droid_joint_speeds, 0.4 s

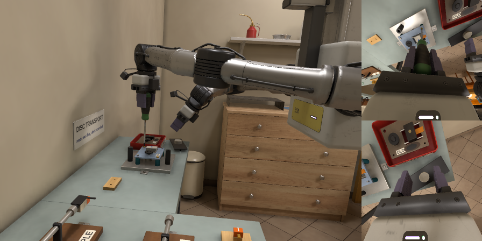R joints 76 65 -88 128 -136 78 81, 492 -309 93, 55 -13 -82, -23 -97 0, 50. L joints 95 -15 -86 39 91 -95 -163, 606 -140 205, 1 0 -100, -61 -79 -1, 29. Torso joints 255. Base. Camera 461 836 350, 1 -98 -20, -100 -3 5

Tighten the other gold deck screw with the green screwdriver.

[0.00, 0.00, 0.00, -0.01, 0.00, 0.00, 0.00, 0.46, 0.02, -0.02, 0.03, -0.04, -0.01, -0.03, 0.42, 1.00, 0.000, 0.000, 0.000, 0.000]
